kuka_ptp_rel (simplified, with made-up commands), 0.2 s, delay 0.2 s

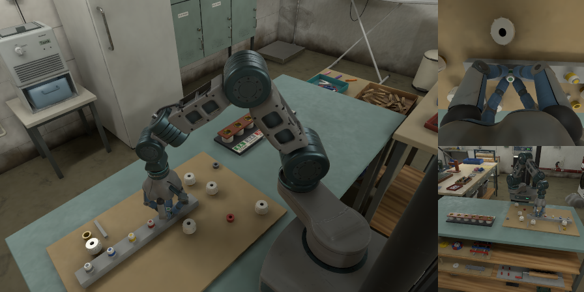R joints 22 -65 26 107 0 47 -1, 493 200 60, 0 0 -100, 72 70 0, 19, tips 0 -20 156, 18 0 156, 0 18 156, -19 0 156. Torso joints 579. Base. Camera -34 474 771, 56 -54 -64, -72 -69 -4

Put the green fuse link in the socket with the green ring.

GRIP(13.1)
SET_thumb({thumb_x 0.0, thumb_y -0.9, thumb_z 0.8})
SET_index({index_x 0.2, index_y 0.0, index_z 1.2})
SET_middle({middle_x 0.0, middle_y 1.4, middle_z 1.3})
SET_ring({ring_x -1.2, ring_y 0.0, ring_z 1.1})
